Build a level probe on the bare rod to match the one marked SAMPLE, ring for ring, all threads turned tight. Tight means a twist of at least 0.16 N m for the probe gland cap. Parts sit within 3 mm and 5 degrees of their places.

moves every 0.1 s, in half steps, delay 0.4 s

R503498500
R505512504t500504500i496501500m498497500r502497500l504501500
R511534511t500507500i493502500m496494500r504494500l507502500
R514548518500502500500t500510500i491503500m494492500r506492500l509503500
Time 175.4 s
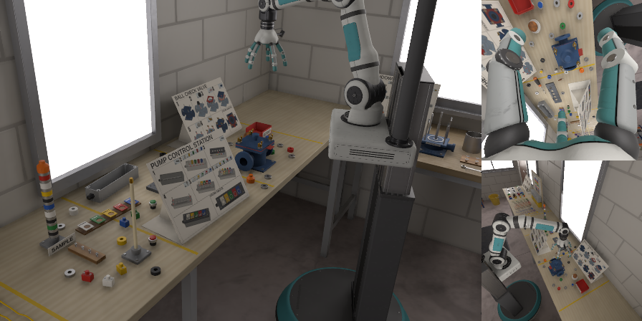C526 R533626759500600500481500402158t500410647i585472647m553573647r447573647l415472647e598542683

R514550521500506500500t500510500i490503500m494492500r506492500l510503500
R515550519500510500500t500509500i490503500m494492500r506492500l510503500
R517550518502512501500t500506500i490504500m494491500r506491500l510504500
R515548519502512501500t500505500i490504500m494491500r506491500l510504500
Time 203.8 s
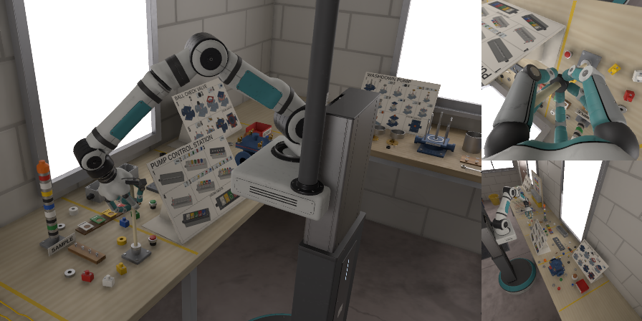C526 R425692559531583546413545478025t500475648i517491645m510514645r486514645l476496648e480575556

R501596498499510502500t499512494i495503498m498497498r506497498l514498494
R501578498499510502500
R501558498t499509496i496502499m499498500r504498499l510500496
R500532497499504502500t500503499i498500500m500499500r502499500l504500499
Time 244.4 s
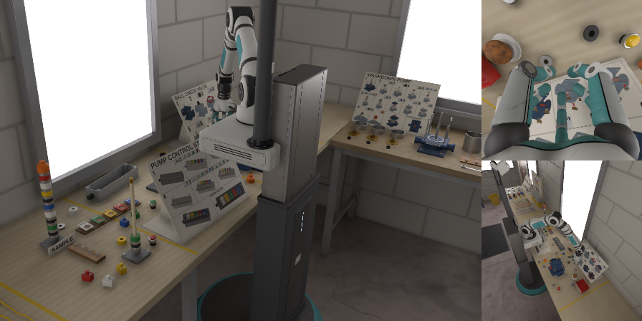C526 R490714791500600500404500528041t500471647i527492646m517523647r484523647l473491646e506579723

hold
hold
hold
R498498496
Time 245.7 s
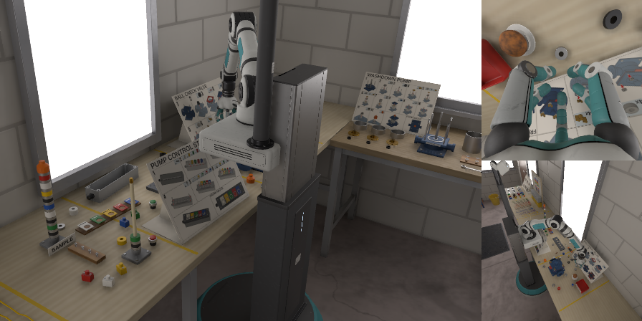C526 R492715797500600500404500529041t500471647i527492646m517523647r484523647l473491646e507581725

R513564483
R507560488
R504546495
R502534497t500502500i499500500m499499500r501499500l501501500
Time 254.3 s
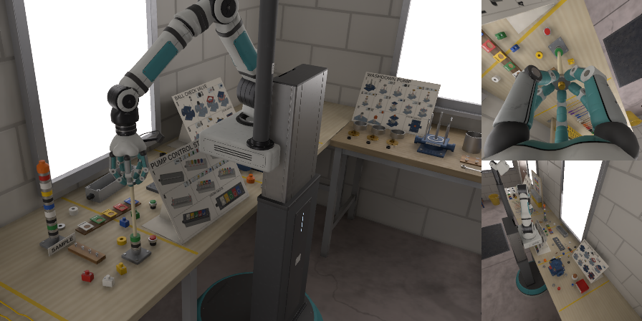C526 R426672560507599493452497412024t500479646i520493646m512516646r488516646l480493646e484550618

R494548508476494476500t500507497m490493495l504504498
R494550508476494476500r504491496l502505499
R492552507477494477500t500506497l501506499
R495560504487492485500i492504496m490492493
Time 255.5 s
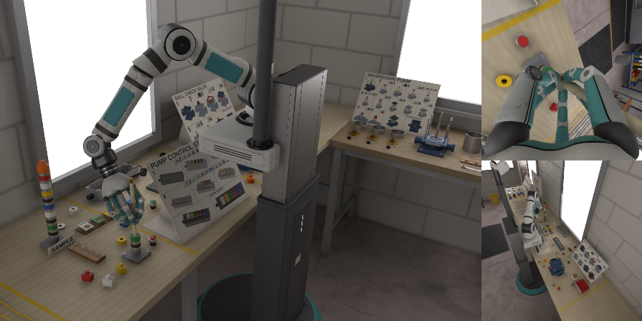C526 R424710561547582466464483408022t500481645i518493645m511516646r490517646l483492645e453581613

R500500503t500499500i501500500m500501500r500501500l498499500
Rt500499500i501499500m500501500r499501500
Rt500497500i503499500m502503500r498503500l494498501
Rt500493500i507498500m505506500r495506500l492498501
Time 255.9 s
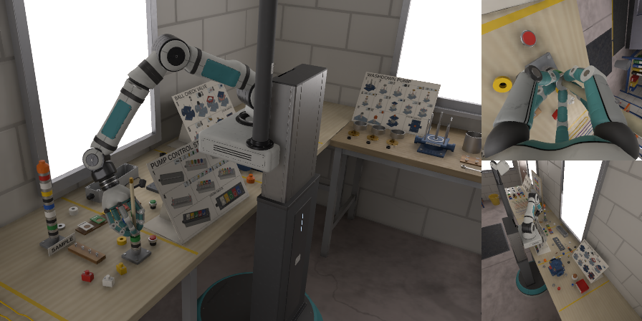C526 R424716562547582467467482408024t500481645i519493646m512516647r490518647l484493644e451585612

Rt500491501i508498500m505507500r494506500l491498501
Ri507498501m504506500r494505500l492499501
Rt500496501l495500501
R503496500r498501500
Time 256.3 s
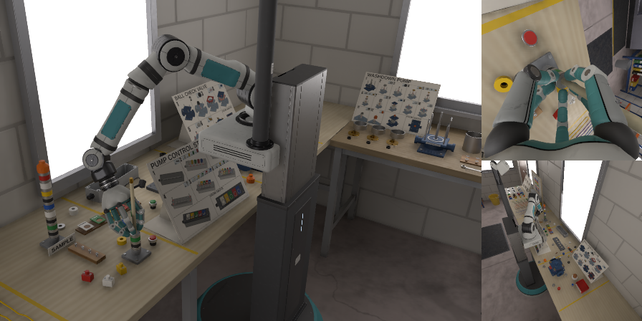C526 R424716562547582467466482408028t500478645i521493646m513518647r489520646l480491645e451585612

Rt500499500
Rt500499500
Rl499500500
hold
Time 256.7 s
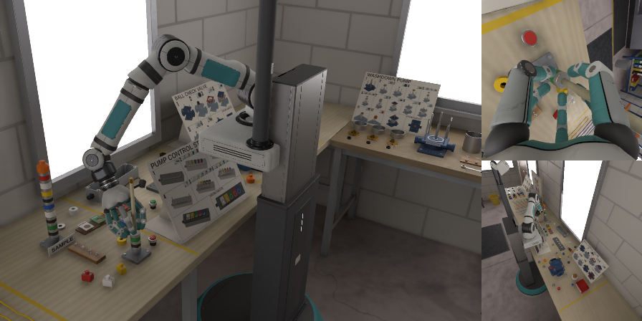C526 R424716562547582467466482408044t500470646i529490646m518525647r483525646l472490646e451584612

hold
R490490510504500505500
R475480519509500512500
R461470531514500521500
R449464539519500528500
R443464544522502530500
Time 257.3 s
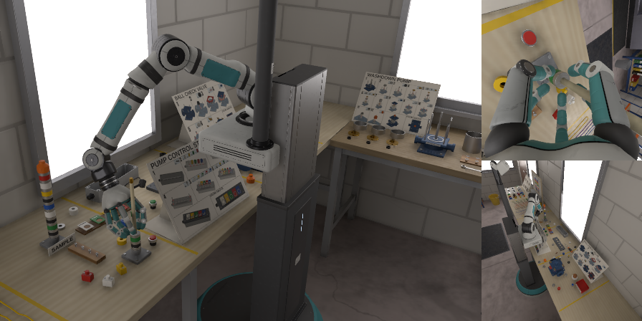C526 R424715562547582467467482407045t500469646i529490646m518525647r482525646l471490646e451584613

R445466548524506528500t500501500i499501500m499499500r501499500l501501500
R453474557524508528500i498501499m499498499r501498499
R463482567522508530500t500505499i493502498m496494498r504494498l506502498
R472488575522506530500t500502500i499500500m499499500r501499500l502500500
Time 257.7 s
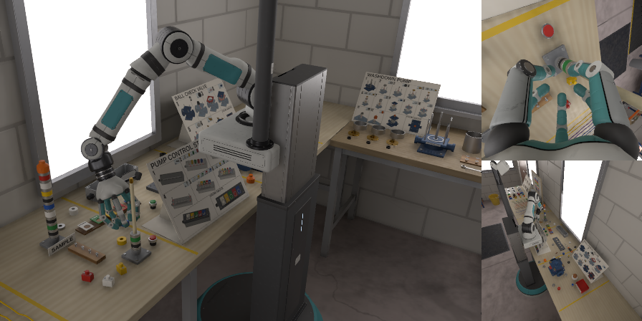C526 R413709569532592477469488406045t500469646i529490646m518525647r482525646l471490646e455575616

R479490580521506529500t500502499i498501499m498498499r501498499l503501499
R484494589514508518500t500499500i502499501m501502501r499502501l499500501
R488496600505510506500t500499501m501501501r499501501l499500501
R492498608502510501500t500499501
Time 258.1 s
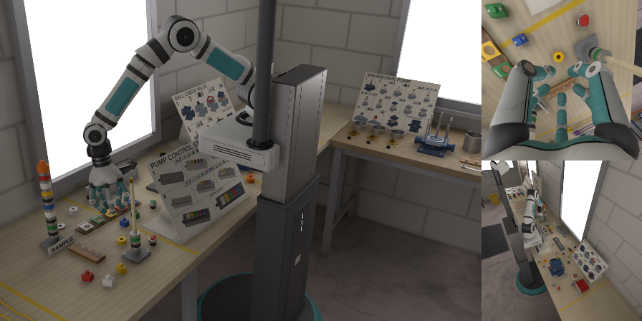C526 R403705583511599492465496406039t500472646i526492645m516522646r484522645l474491645e460568619

R498500610502510501500i501500501
R507502609502510501500
R512502608501508498500
R518502608501508498500
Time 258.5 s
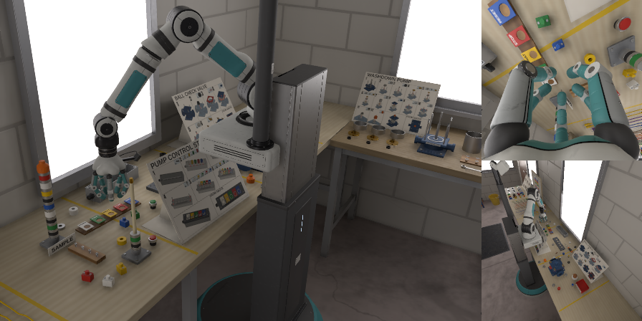C526 R398704603500600499459499409040t500472646i526491646m516523646r484523646l473491646e461563628

R521504607500510500500
R522504606502510501500
R522504606502510501500
R522504606502510501500
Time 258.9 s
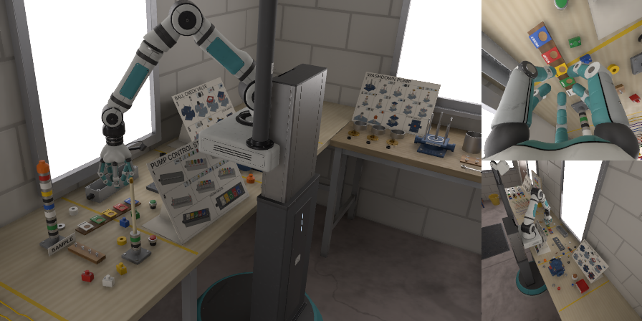C526 R399705627500600499453500411041t500471647i527491647m517523647r483523646l473491647e461561640

R521504607501510498500
R521504607501508498500
R519504606502508501500
R519504606502510501500
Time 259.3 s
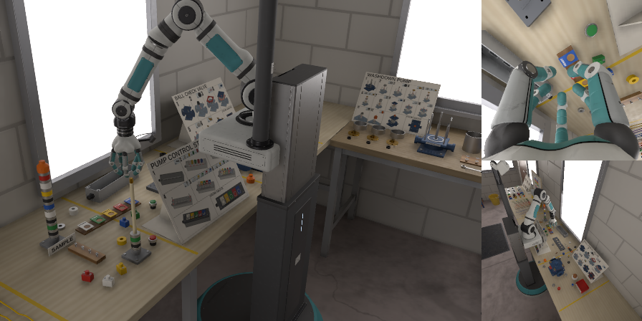C526 R404706650500600499447499415041t500471647i527491647m517523647r483523646l473491647e462559651

R519504606501510498500
R519504606501510498500
R519504606502510501500
R518502608502510501500
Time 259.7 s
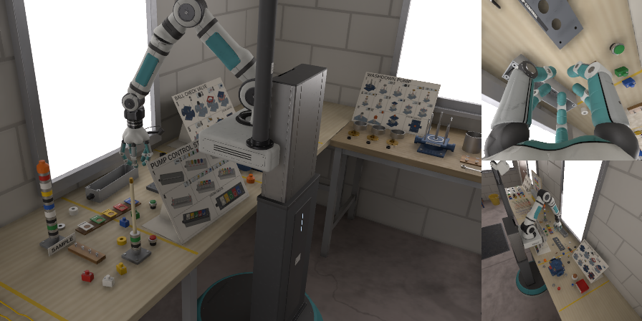C526 R408707673500600499441499419041t500471647i527491647m517523647r483523646l473491647e463560663

R518502608502510501500
R518504608500510500500
R519504606501508498500
R519504606503508500500
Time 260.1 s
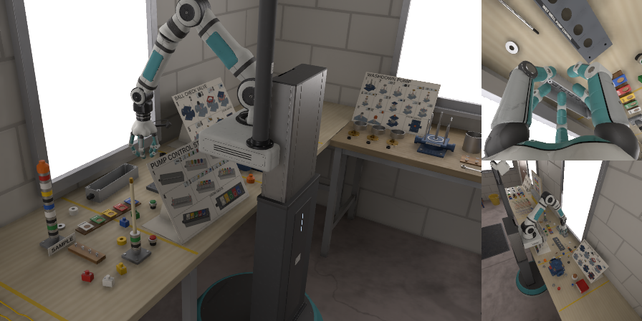C526 R411709697500600499435499424041t500471647i527491647m517523647r483523646l473491647e464562676

R518502608502510501500t500498500i501500500m501501500r499501500l498499500
R519502606500510500500t500497500i503499500m502503500r498502500l497499500
R517502602502510501500
R514502587r499502500
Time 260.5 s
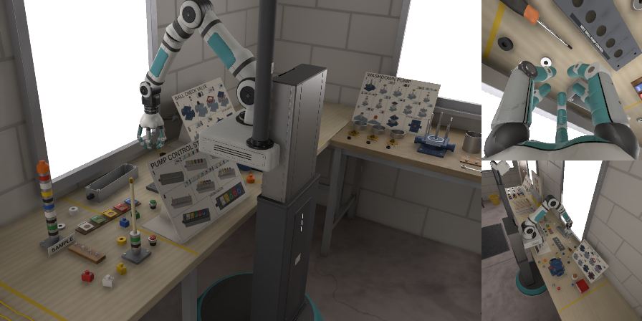C526 R415710720500600499430500428041t500471647i527491647m517523647r483523646l473491647e466567687

R511502564
R506500535501500498500
R504498511
hold
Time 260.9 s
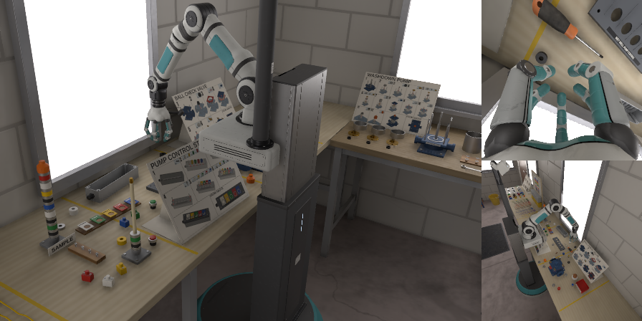C526 R418711743500600499425499434046t500469647i530490647m518525647r482525646l470490647e469572698

hold
hold
hold
R498498499
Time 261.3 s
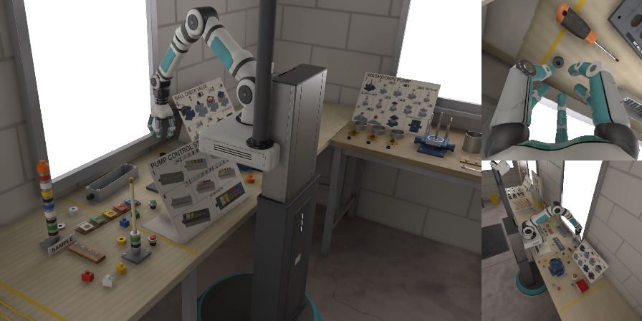C526 R419711750501600500425500434047t500469647i530490647m519526647r482526647l470490647e469574700

hold
R501500498
hold
hold
hold
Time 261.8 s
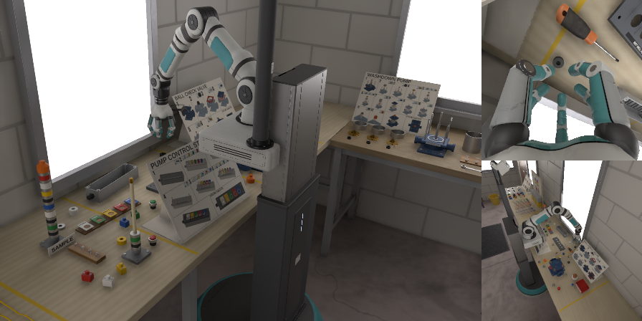C526 R419711749500600500425500434047t500469647i530490647m519526647r482526647l470490647e469574700

R507518498
R511538499502502501500
R516552499
R514554501499502502500
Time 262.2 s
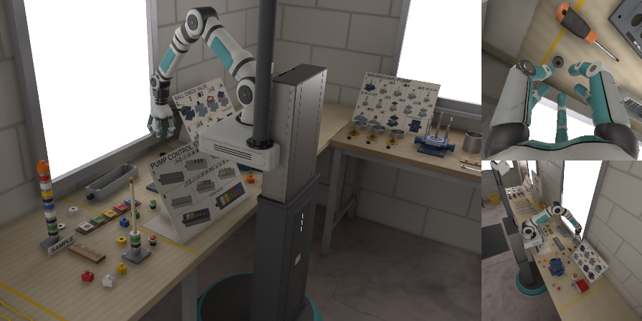C526 R419711749500600500425500434047t500469647i530490647m519526647r482526647l470490647e469574700

R509558502499502502500
R500556503
R494552505
R491544505
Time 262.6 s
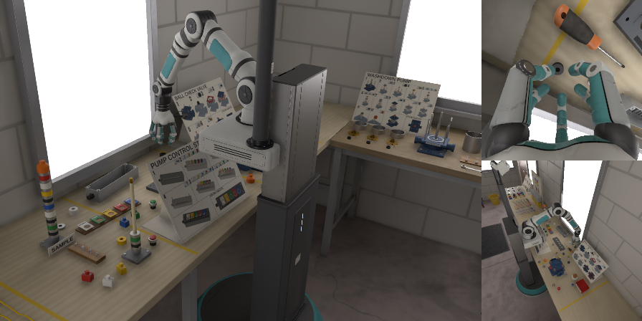C526 R421722749500600500424500435047t500469647i530490647m519526647r482526647l470490647e467580703

R495534504
R500524500
R509512495
R517504491
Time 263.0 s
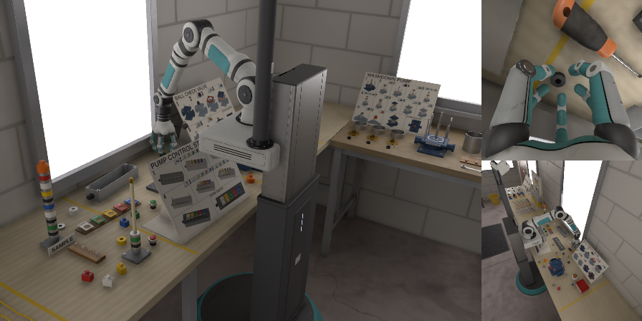C526 R420733750500600500424500435047t500469647i530490647m519526647r482526647l470490647e464589707

R513498493
R504498498t500502500i498501500m499498500r501499500l502501500
R494498505t500505500i495502500m497496500r503496500l505502500
R485498509t500505500m497496500
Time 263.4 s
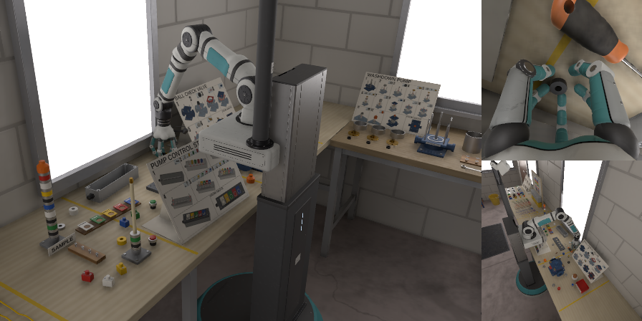C526 R421737750500600500424500435047t500469647i530490647m519526647r482526647l470490647e464591707

R491500505t500505500i495502500m497496500r503496500l505501500
R499504502t500505500i495501500m497496500r503496500l505501500
Rt500505500i495501500m497496500r503496500l505501500
Rt500505500i495501500m497496500r503496500l505502500
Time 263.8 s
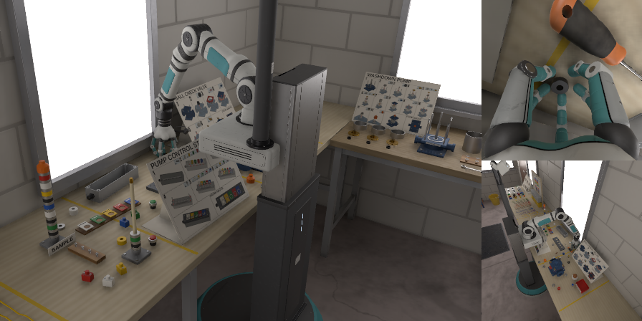C526 R420737750500600500424500435040t500473647i527492647m517523647r484523647l473492647e463592708

Rt500505500i495501500m497495500r503496500l505502500
Rt500501500i495502500m497495500r500499500l505502500
R501504498t500502499i498501499m498498499r501497499l502501499
Rt500508495i490504494m494491494r506491494l510503494
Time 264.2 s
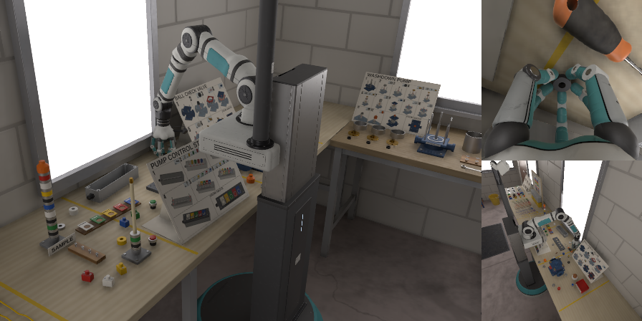C526 R420737751500600500424500435030t500478647i522493647m514519647r486519647l479493647e463593708

R501502498t500514492i482506489m489485489r512484489l518506489
R501480498t500517491i478508486m486481486r515480486l522507486
R503454492r514481487
R503430470
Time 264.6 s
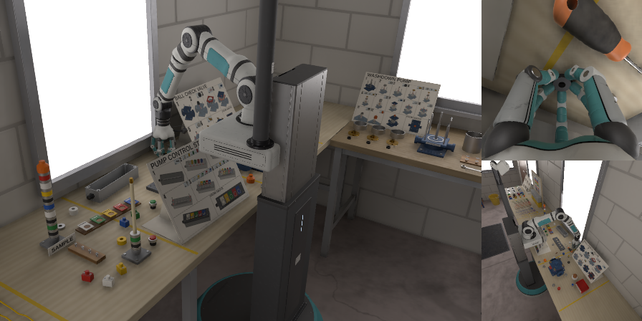C526 R420737751500600500424500435027t500479647i520493647m513517647r487518647l480494647e463593708

R503420447501498498500t500515492
R504420430501496498500
R503424421500494500500
R504428417500494500500
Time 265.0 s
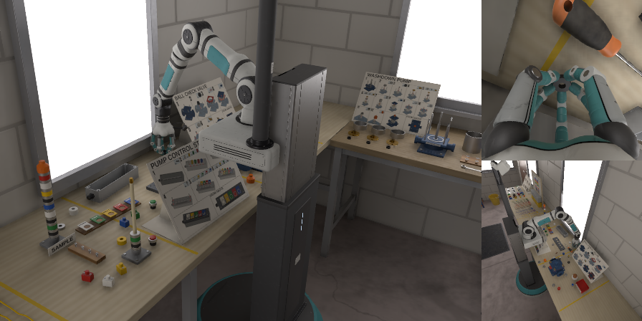C526 R420729748499600500424499435025t500480646i519493646m512517646r487517646l481494646e465585705

R503432414498496499500
R503436411498496499500
R504438410498494499500
R504442407497494500500
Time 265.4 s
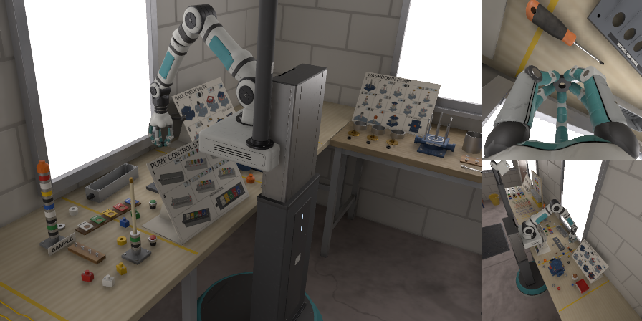C526 R420712731500600501427501432025t500480646i519493646m512517646r487517646l481494646e468568692

R505446405499496502500i480509488r514482487l521505488
R505450402500496500500
R505454402498494499500
R504458400498494499500
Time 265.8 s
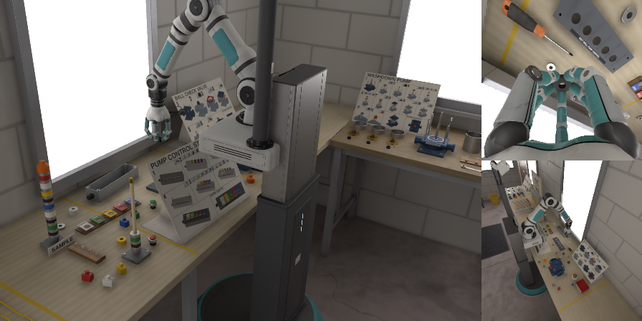C526 R421699712500600501429500429025t500480646i519493646m512517646r487517646l481494646e474555678

R506462398497496500500
R504466397497496500500
R504470397498494499500
R504470397498494499500
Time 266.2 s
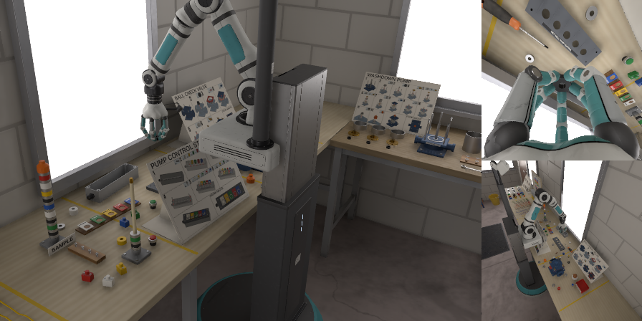C526 R421689690500600501432501427025t500480646i519494646m512517646r487517646l481494646e481547665

R504468397499496502500
R505468395497496500500
R505468395497494500500
R504468397498494499500
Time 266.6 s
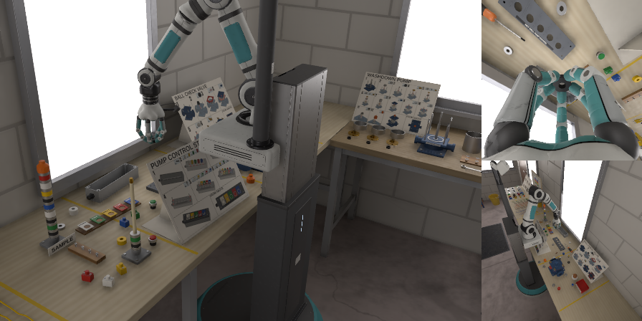C526 R422682667500600501435501424025t500480646i519494646m512517646r487517646l481494646e488543655

R504468397498496499500
R501466397497496500500
R501464397499494502500
R504464397
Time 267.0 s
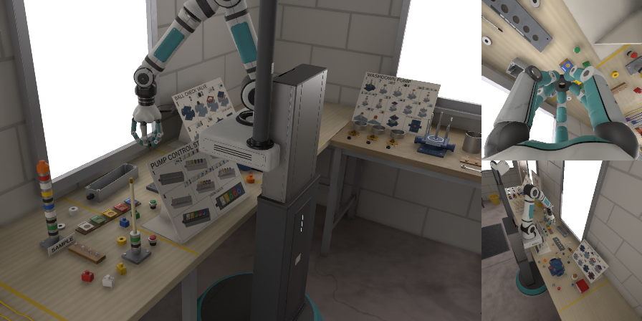C526 R423675644500600501437501422025t500480646i519494646m512517646r487517646l481494646e494540647

R504466397498496499500
R504468397497494500500
R504472397497494500500
R505474395498494499500
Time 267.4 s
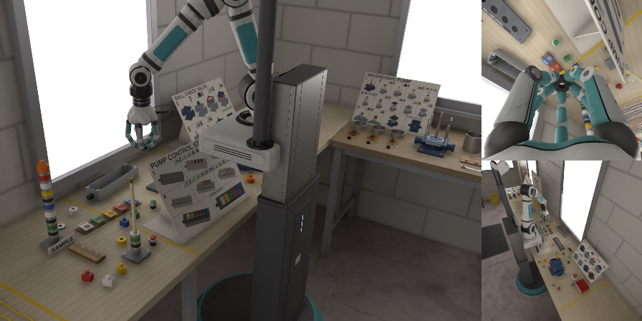C526 R423668621500600502440501420025t500480646i519494646m512517646r487517646l481494646e498539642

R507478394
R507480394497496500500i480509488m486482487r515482487l522504488
R508480395497494500500
R508480395498494499500
